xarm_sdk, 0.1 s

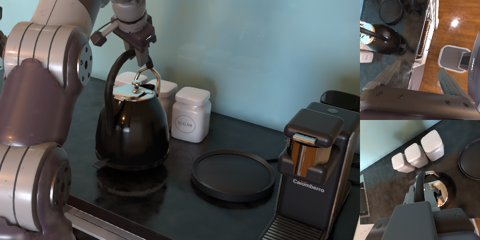R 655 51 283, 52 22 -83, -11 -94 -31, 23. L 304 123 301, 31 -30 -90, -95 -7 -30, 94. Camera -263 -581 661, 79 43 -44, 50 -86 6
right.set_servo_cartesian([655.5, 50.9, 283.5, -159.4, -27.7, -16.3])
right.set_gripper_position(210)
left.set_servo_cartesian([303.5, 123.3, 301.3, -161.4, -18.2, -91.6])
left.set_gripper_position(850)

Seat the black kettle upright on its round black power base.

right.set_servo_cartesian([658.1, 32.0, 312.6, -159.4, -27.6, -17.8])
right.set_gripper_position(0)
left.set_servo_cartesian([302.2, 122.9, 301.4, -161.3, -18.1, -91.6])
